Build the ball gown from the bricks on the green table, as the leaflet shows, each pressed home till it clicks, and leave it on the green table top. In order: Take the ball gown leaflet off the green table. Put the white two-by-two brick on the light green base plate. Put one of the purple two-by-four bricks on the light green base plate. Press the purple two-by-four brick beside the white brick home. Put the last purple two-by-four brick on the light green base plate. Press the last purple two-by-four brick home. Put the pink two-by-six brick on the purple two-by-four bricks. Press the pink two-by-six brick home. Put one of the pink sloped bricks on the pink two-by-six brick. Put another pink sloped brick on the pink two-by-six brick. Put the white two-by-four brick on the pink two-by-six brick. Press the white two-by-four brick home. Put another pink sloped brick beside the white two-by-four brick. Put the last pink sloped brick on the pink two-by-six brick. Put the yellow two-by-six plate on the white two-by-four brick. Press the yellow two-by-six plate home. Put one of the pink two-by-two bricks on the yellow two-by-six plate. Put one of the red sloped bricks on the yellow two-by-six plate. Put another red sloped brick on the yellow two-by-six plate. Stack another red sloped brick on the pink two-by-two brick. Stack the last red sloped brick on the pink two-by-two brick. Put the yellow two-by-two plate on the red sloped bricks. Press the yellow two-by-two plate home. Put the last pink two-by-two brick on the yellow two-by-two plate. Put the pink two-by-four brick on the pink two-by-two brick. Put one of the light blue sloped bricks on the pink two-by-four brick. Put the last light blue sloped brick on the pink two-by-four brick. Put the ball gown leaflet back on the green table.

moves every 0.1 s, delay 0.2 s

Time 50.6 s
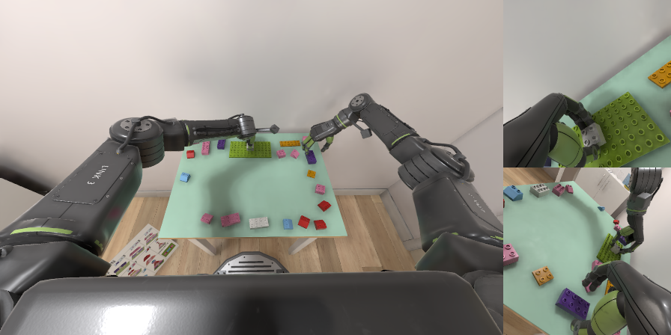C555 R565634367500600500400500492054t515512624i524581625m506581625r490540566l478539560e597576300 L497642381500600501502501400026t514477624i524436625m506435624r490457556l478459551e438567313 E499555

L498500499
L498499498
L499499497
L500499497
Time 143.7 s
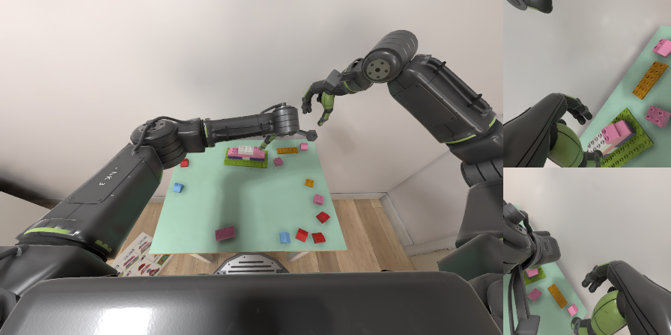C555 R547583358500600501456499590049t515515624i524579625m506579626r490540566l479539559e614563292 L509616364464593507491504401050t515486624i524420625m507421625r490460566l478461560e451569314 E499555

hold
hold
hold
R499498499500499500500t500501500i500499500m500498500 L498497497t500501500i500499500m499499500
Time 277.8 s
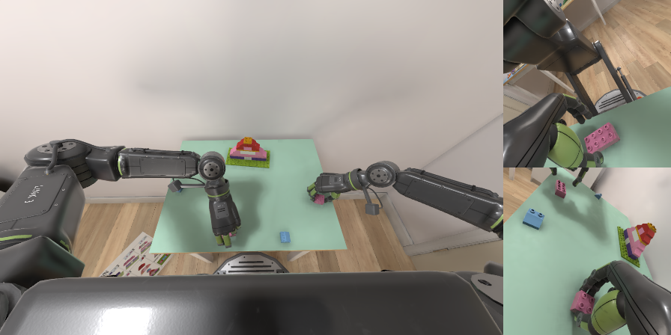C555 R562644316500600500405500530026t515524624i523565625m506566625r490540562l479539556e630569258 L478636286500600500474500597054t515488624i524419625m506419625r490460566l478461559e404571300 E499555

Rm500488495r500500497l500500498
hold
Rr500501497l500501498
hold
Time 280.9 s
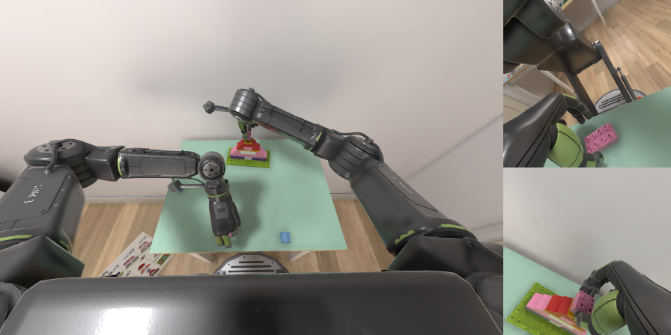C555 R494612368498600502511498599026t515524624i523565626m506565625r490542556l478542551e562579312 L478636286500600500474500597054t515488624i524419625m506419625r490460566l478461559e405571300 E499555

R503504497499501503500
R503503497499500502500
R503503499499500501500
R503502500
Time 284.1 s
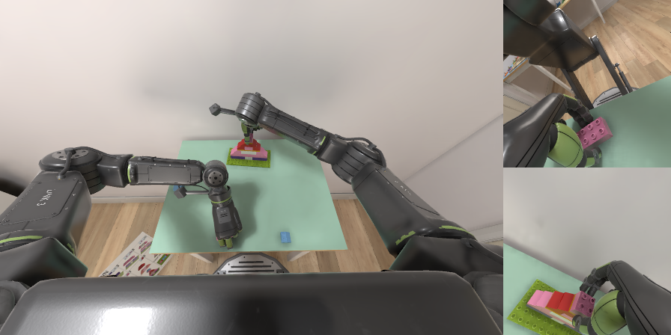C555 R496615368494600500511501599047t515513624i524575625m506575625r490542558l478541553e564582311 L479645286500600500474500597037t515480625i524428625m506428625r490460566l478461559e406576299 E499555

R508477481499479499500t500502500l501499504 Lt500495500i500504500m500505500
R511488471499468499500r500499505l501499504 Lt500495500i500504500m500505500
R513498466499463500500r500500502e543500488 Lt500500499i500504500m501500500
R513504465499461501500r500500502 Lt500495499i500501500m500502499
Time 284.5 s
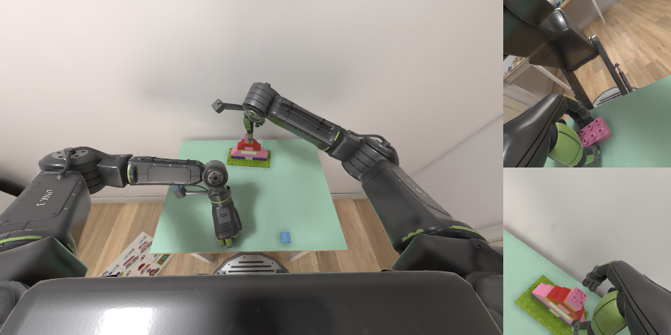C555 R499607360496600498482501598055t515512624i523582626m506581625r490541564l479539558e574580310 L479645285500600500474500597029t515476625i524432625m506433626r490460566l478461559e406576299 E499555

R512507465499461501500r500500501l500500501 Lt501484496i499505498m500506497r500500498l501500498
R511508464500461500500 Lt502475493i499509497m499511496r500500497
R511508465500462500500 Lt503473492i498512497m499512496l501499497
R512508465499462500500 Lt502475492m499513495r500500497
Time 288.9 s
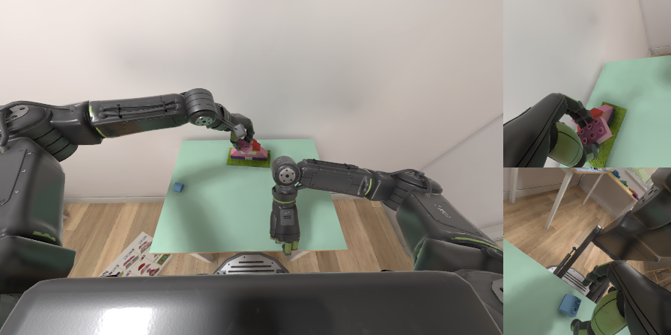C555 R526635282500600500505500400054t515512624i523582626m506581625r490540566l479539560e593591295 L493606355502600501448502415026t515474624i524433625m507433625r490458556l478458551e407553305 E499555

L507503527501471501500e535501514
L504510517501481501500e525504509
L501509507500490501500
hold
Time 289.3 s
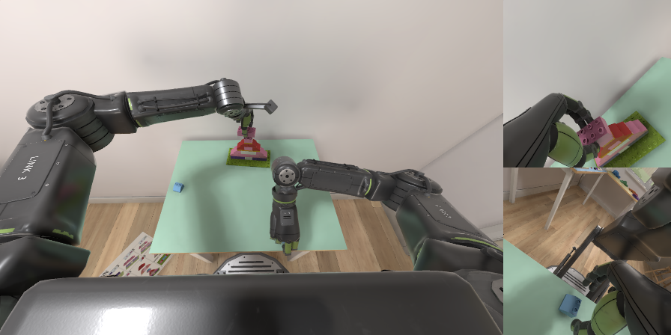C555 R526635282500600500505500400054t515512624i523582626m506581625r490540566l479539560e593591295 L495607368501600503488503401026t515474624i524433625m507433625r490458556l478458551e421553311 E499555

L500498499
L500499499501500500500
L500500499
hold
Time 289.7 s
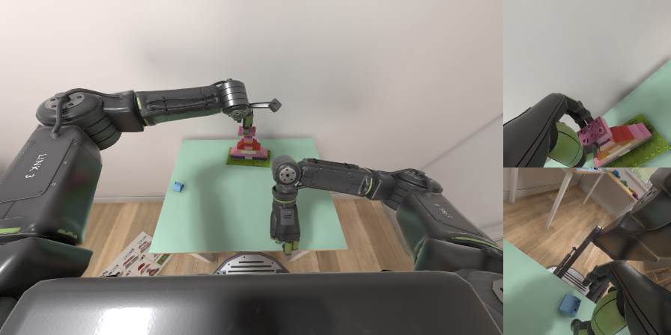C555 R526634282500600500505500400054t515512624i523582626m506581625r490540566l479539560e593590296 L495608368500600503491503400026t515474624i524433625m507433625r490458556l478458551e422552311 E499555

hold
hold
L500500498500501500500
L502501498
L503502498500501500500
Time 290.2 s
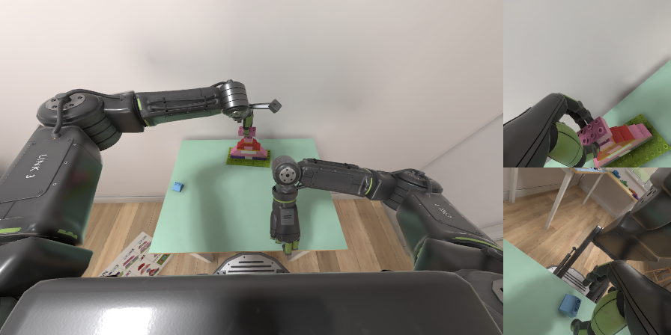C555 R526634282500600500505500400054t515512624i523582626m506581625r490540566l479539560e593590296 L495608368500600503491503400026t515474624i524433625m507433625r490458556l478458551e422553311 E499555

L503503499
L501503500
L499502501
L498501501
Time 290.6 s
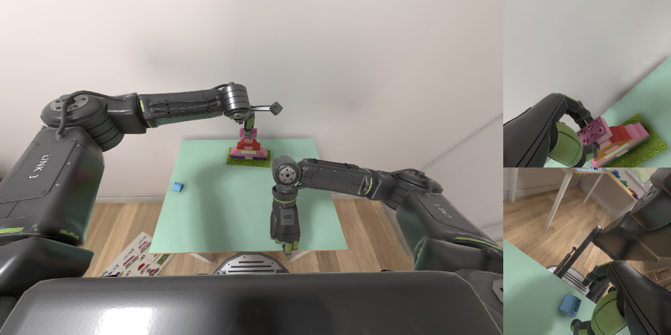C555 R526634282500600500505500400054t515512624i523582626m506581625r490540566l479539560e593590296 L496610368500600503490503401026t515474624i524433625m507433625r490458556l478458551e423554312 E499555

L498502500t503476492i499511497m499513495r500499500
L498503501
L498504501
L498506500
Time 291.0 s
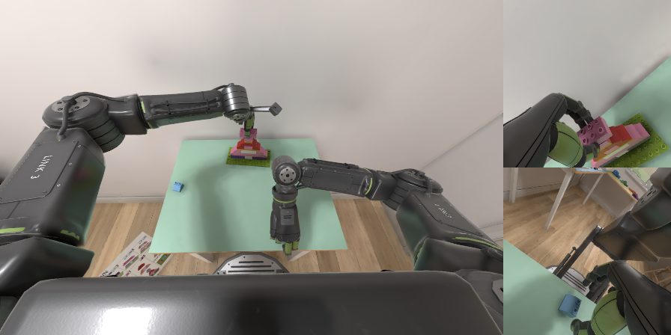C555 R526634282500600500505500400054t515512624i523582626m506581625r490540566l479539560e593590296 L496610369500600503490503401026t516474624i524433625m506433625r490457556l478458551e423554312 E499555

L498507499
L498509499
L498509499
L498510499
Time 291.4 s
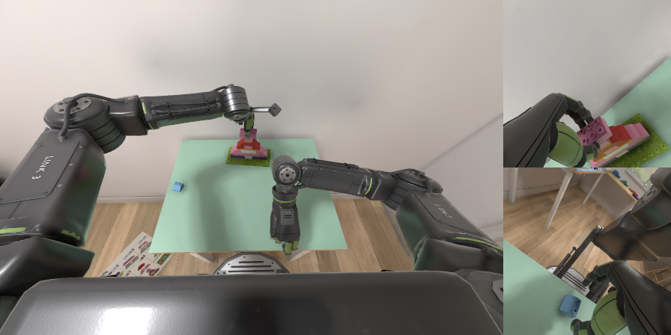C555 R526634282500600500505500400054t515512624i523582626m506581625r490540566l479539560e593590296 L496611369501600503490504401026t516474624i524433625m506434625r490457556l478458551e423555312 E499555

L498512499
L498513499
L499500500500500500500
hold
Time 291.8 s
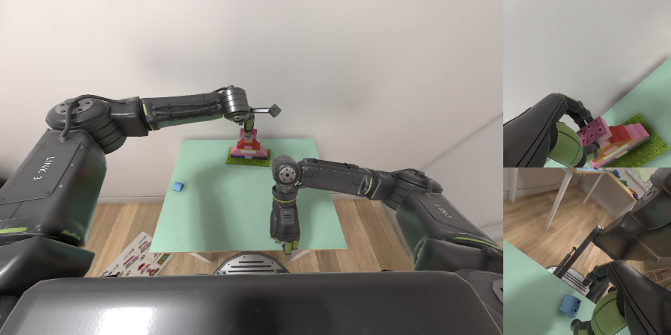C555 R526634282500600500505500400054t515512624i523582626m506581625r490540566l479539560e593590297 L496612370501600504490504401026t516475624i524433625m506434624r490457556l478458551e423556312 E499555

hold
L499500498
hold
hold
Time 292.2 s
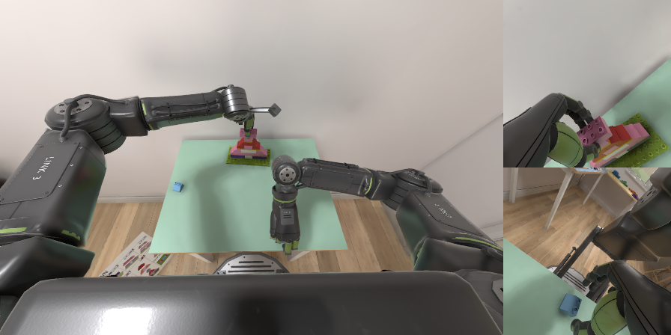C555 R526634282500600500505500400054t515512624i523582626m506581625r490540566l479539560e593590296 L496611369501600504490504401026t516474624i524433625m506434625r490457556l478458551e423555311 E499555

L498500498499500501500
hold
Lt501474492i498511497m500511496
hold
hold
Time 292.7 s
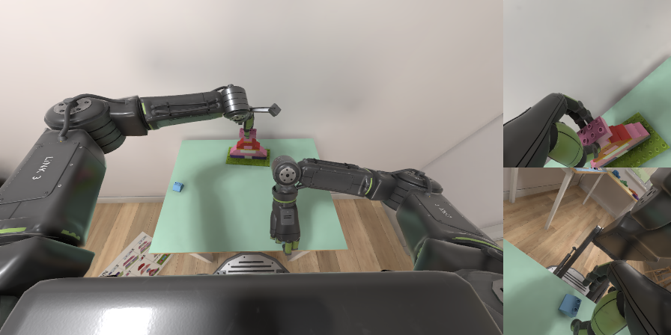C555 R526634282500600500505500400054t515512624i523582626m506581625r490540566l479539560e593590296 L496611369500600503490503401026t516474624i524433625m506434625r490457556l478458551e423555311 E499555

R503509500500501500500t500506501i500495500m500495500 Lt500487497i499506499m500506498
R505519500 L499499499t500501500i501500500m500501500
R504521500500501500500t500505500i500495500m500495500 Lt500502500i500498500m500498500
R501518499t500504500i500494500m500495500 Lt500504500i500496500m500496500
R500510499t500504500m500495500 Lt500510500i500489500m499489500r500501502l500501501
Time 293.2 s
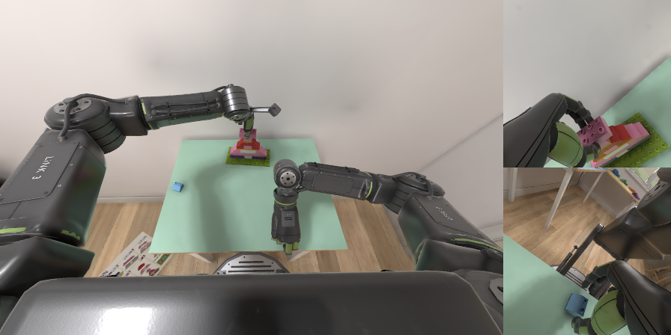C555 R528641282500600500504500400044t515517625i523577626m506577625r490540566l479539560e595592293 L496611369500600503490503401029t516476624i524432625m507433625r490457556l478458551e423555311 E499555

Rt500504500i500494500m500495500 L499496498500501500500t499513500i500488500m500487500r500503503l501503503
Rt500504500i500494500m500495500 L496484496500503500500t499509500r500502506l501502505
R499499499t500505500i500494500m500495500 L489474493500508500500r500501504
Rt500505500i500494500m500495500 L472475484500520500500l500500502
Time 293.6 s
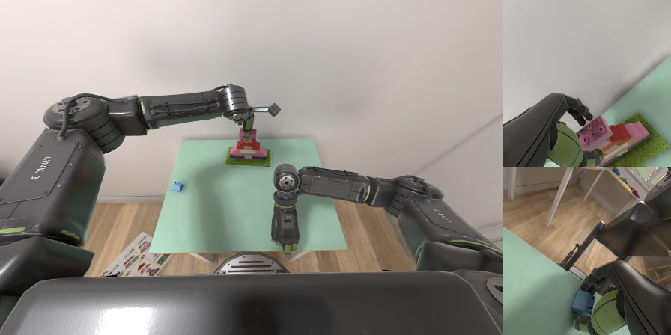C555 R528644282500600500504500400033t515522625i523570626m506570625r490540566l479539560e595593292 L495609368500600503488503401053t515488624i524420625m506420625r490460559l479461554e421554311 E499555

Rt500502500i500494500m500495500 L456483475500531500500r500500502l500500502e439491472
Rt500506499i500497499m500497499 L449492470500536499500t500499500r500500502e436496463
Rt501516496i499493498m500494497r500500498l500501498 L450499470499537499500r500500502e445501461
Rt502526492i499490496m500491495r500500497l501500497 L453503472499535500500r500500502l501500502
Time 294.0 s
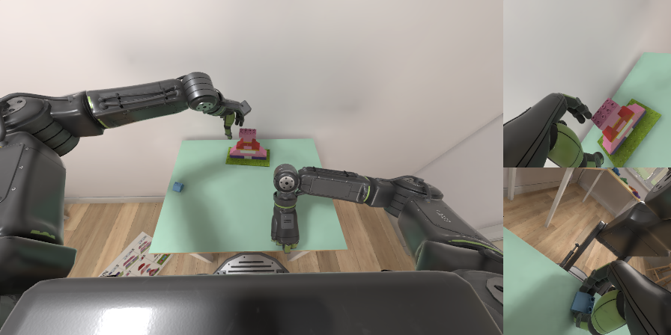C555 R528644282500600500504500400028t515522625i524565626m506567626r490540566l479539560e595593292 L479602359500600503450502414055t515488624i524419625m507418625r490459563l478461557e399550300 E499555

Rt503527491i498488496m499489495l501500497 L455503474500534500500r500500502
Rt503527491i498486495m499487495r500500497l501501497 L455503473500534500500r500500502
Ri498486496r500500497l501500498 L455503473499534500500l500500501
Rl500500498 L452504472499536500500
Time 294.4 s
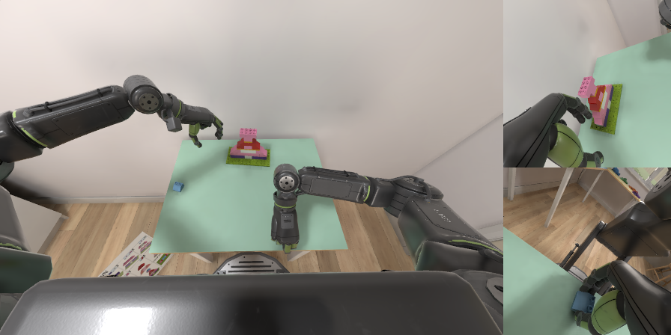C555 R528644282500600500504500400026t515526624i523566625m506567625r490540562l479540556e595593293 L456603346501600501410501456054t515488624i524419625m507418625r490459565l479461559e383553284 E499555

Rr500500497l500500498 L450506471500537500500
L452514471500536501500e491503485
Rr500501497l500501498 L457529474499533501500
L467544480499526501500
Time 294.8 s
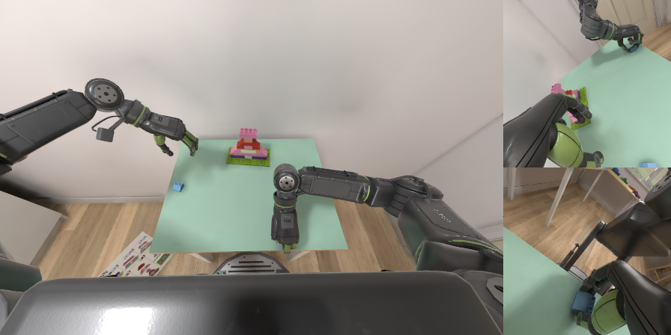C555 R528644282500600500504500400026t515526624i524566626m506567625r490540559l479540554e595593293 L438607335501600501400501501054t515488624i524419625m507418625r490459566l479461559e377555274 E499555

L480555488499516501500
Rr499501498l500501499 L491553494500507500500
L497544497
L500528498
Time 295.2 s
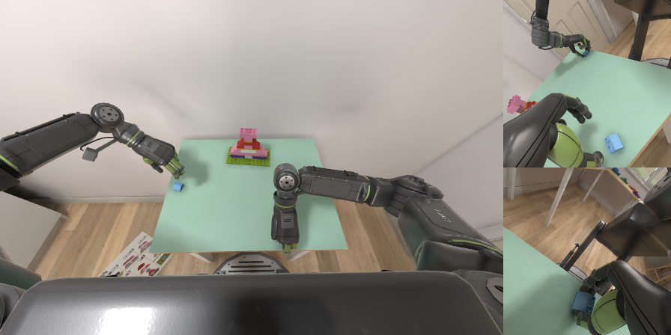C555 R528643282500600500504500400026t515526624i524566626m506567625r490542557l478541552e595593293 L427631329501600500404501528054t515488624i524419625m507418625r490459566l479461559e377563273 E499555

L501512499500500501500
hold
hold
hold
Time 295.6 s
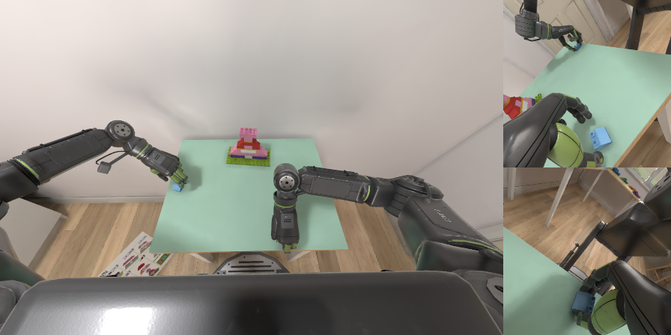C555 R528643282500600500504500400026t515526624i524566626m506567625r490542556l478541552e595593293 L427636329500600500404500529054t515488624i524419625m507418625r490459566l479461559e378566274 E499555

hold
hold
R502500499 L502498499
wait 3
R500485502500503500500
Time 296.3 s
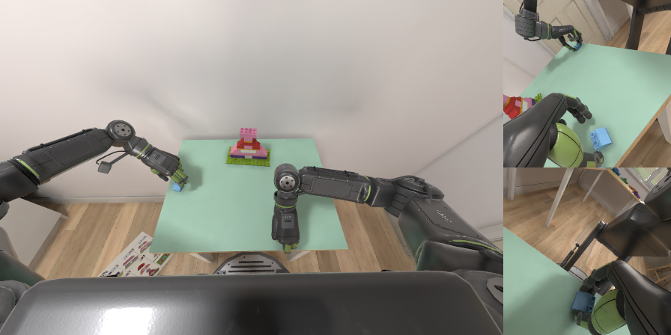C555 R528644282500600500504500400026t515526624i524566626m506567625r490542556l478541552e595593292 L427636329500600500404500528054t515488624i524419625m507418625r490459566l479461559e378566274 E499555

R498471507500508500500
R494463517500519500500
R490462527500530500500
R487467533500536501500
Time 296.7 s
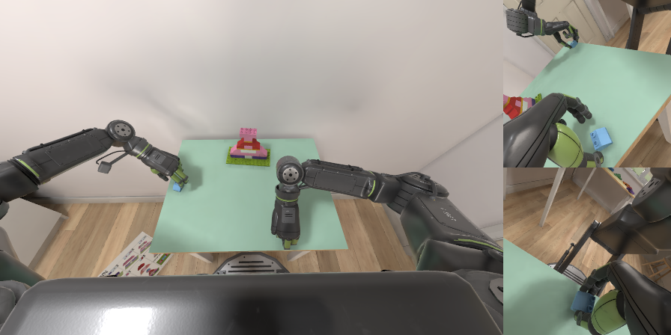C555 R527633286500600500489500401026t515526624i524566626m506567625r490542556l478541552e597589294 L427636329500600500404500528054t515488624i524419625m507418625r490459566l479461559e378566274 E499555

R487475533500537501500
R488480534501537500500
R488484534501536500500e507491499
R488486533501537501500e506492499
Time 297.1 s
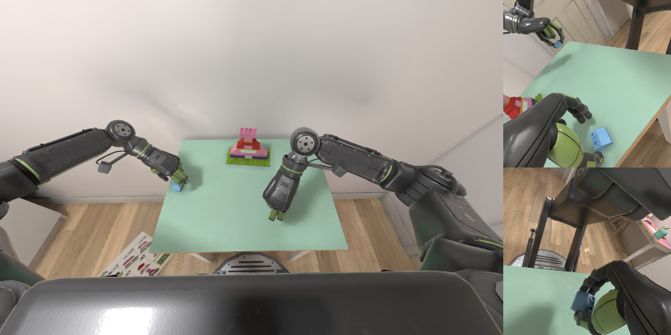C555 R521621301500600499438499421026t515526624i524566626m506567625r490542556l478541552e600585294 L427636329500600500404500528054t515488624i524419625m507418625r490459566l479461559e378566274 E499555

R487486533501537501500e505494499
R488487533501537501500
R488486534501537500500
R487486533500537500500
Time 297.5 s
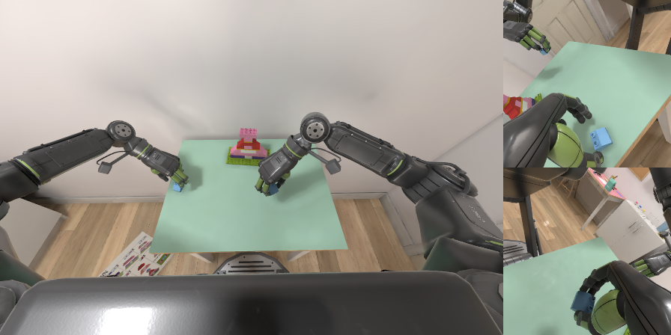C555 R514615318499600500404499473026t515526624i524566626m506567625r490542556l478541552e602582294 L427636329500600500404500528054t515488624i524419625m507418625r490459566l479461559e378566274 E499555

R487486533501537501500
R487486532501537501500
R487486532501537500500
R487486533502538500500
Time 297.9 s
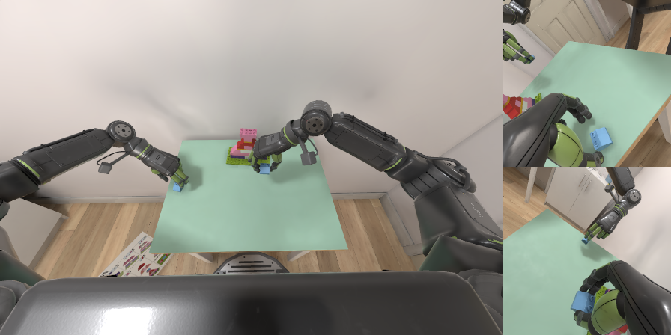C555 R509610331498600500402498522026t515526624i524566626m506567625r490542556l478541552e600580297 L427636328500600500404500528054t515488624i524419625m507418625r490459566l479461559e378566274 E499555

R487486533502537500500
R487486532501537499500
R487487532501537499500
R487488533501537500500i498485495m500488496r500501499l500500499
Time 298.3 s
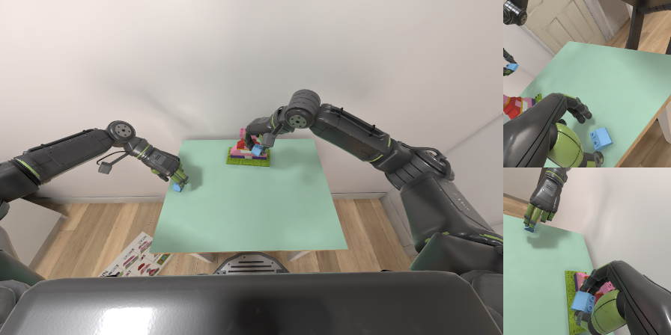C555 R502604346498600501430498571026t515526624i524566626m506567625r490542556l478541552e590579304 L427636328500600500404500528054t515488624i524419625m507418625r490459566l479461559e378566274 E499555

R487489532501538500500
R487492532502537499500
R488496530502535498500
R491503523501528499500e462492509
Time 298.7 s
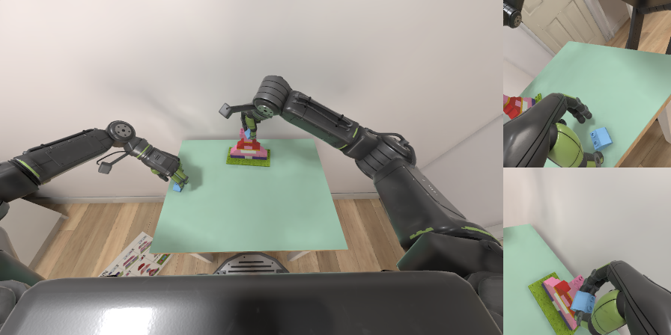C555 R496600361498600503478497598026t515526624i523566625m507567625r490543555l478541551e572576312 L427636328500600500404500528054t515488624i524419625m507418625r490459566l479461559e379566274 E499555

R495509514501518499500
R499507506501509499500 L502498499
hold
hold
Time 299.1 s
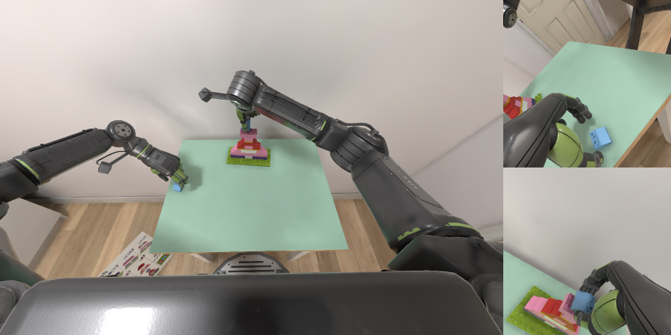C555 R493602369500600503509497600026t515526624i523566625m507567625r490543555l478541551e561574314 L428636328500600500404500528054t515488624i524419625m507418625r490459566l479461559e379566274 E499555

hold
R500500499
R499501498500500501500
R498502498499501502500
R498503498499502502500
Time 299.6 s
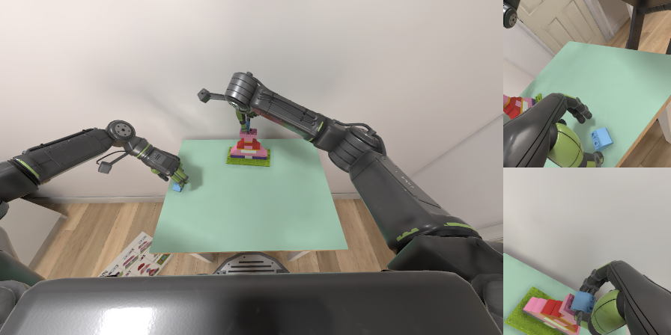C555 R493602369500600504509496600026t515526624i523566625m507567625r490543555l478541551e560574314 L428636328500600500404500528054t515488624i524419625m507418625r490459566l479461559e379566274 E499555

R498504497499502502500
R499503498
R501502500
R502502500
